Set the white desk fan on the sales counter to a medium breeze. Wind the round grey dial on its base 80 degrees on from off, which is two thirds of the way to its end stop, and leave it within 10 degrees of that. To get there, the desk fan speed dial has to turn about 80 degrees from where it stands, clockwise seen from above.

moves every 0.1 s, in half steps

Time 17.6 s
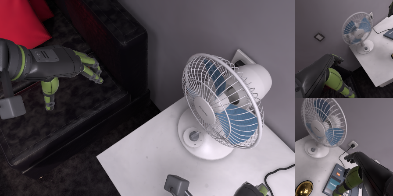C562 R539630259500600499581500559096t515488623i521606624m504606625r487607622l472604602e542614178 L461611314500600500419500441096t515512623i521394624m504394625r487393622l472396602e368586304

R499498496 L499498496
Lm500502500
Li498500500m500519499r500511501l500502501
Li496500500m500544485r500542494l502524507
Li495500500m501554462r502563467l506554496
Lm502539457r503549448l507560468
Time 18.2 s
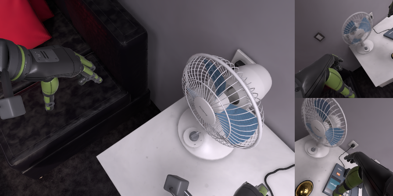C562 R539630259500600499581501559096t515488623i521606624m504606625r487607622l472604602e542614178 L461611314500600499419499442079t515512623i517394624m505441608r488440612l474425609e367586304

Li498500500m502516471r502521458l505536455
Ll501510466
Lm500501494l500499485
Lt500499500i500501500m500500495r500499495
L493504503t500488501i500511501r500499496l501499497
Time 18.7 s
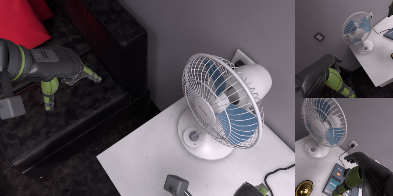C562 R539630259500600499581501559096t515488623i521606624m504606625r487607622l472604602e542614178 L461611314500600499419500442071t515512623i515395624m506457576r490460569l478461561e367586304

L482516513501496497500t500485501i500513501
L466532528500492496500t500486501i500515501l500500499
R499498498 L453544539500490494500t500487500i500514500
L444554549499488492500t500487500i500513500
L441560552499486492500t500494500i500505500
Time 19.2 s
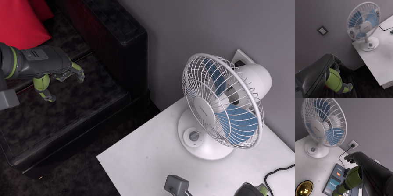C562 R539630259500600499581501559096t515488623i521606624m504606625r487607622l472604602e542614178 L453619322504600499423503437040t515492624i515417625m506456574r490460566l478461560e359604309

L441564552500484489500t501480498i501517498m500500498r500500498l501500498
L442568551500482489500t500497500i500503500m499500500r500500499l501500500
L446572550498480490500t500498500i500504500m500500501e533690507
L448576549498478490500t499506501i499494501m500500501r500500501l500500501
L451580546500474487500e510632458
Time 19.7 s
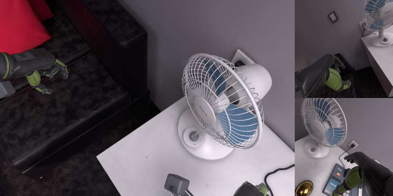C562 R539630259500600499581501559096t515488623i521606624m504606625r487607622l472604602e542614178 L437640338517599499436510424025t515482624i516426625m506456574r490460566l479461559e363652313

L459584543499470485500t500502500e495612442
L472580534498468484500e495592440
L491572522499468481500
L512562510499468481500
L531552497499468481500
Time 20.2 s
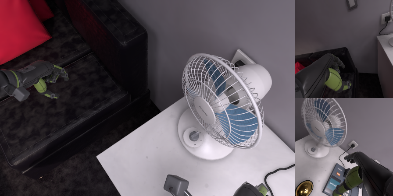C562 R539630259500600499581501559096t515488623i521606624m504606625r487607622l472604602e542614178 L433661347533594504462517409029t515484624i515423626m506456574r490460566l479461559e364677298

L548544484499466481500
L560536473499468481500
L572528464499468479500
L582522456499468479500
L589516452499470479500
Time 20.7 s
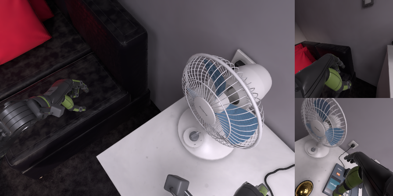C562 R539630259500600499581501559096t515488623i521606624m504606625r487607622l472604602e542614178 L451671341547587515495519402029t515484624i515423626m506456574r490460566l479461559e374688293

L592510450499472479500
L594506448499472481500e617538488
L593502446497472482500
L593502446497474482500
L595500445498474484500
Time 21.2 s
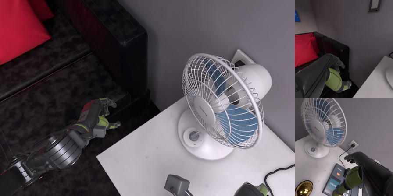C562 R539630259500600499581501559096t515488623i521606624m504606625r487607622l472604602e542614178 L477673328556578527524516404029t515484624i515423626m506456574r490460566l479461559e404696289

L594498448498474484500
L594498448500474483500
L594498448499472481500
L594498450497472482500
L593498452497472482500
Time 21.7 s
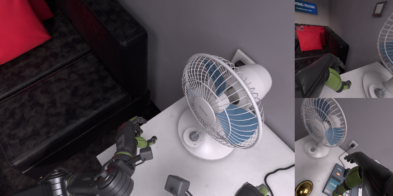C562 R539630259500600499581501559096t515488623i521606624m504606625r487607622l472604602e542614178 L503673315559570541550509414029t515484624i515423626m506456574r490460566l479461559e433696276

L591498453499470479500e585464470
L581500461500476483500e567454503
L571504473500484487500e554454512
L556506485e541462512
L542508493e526472514
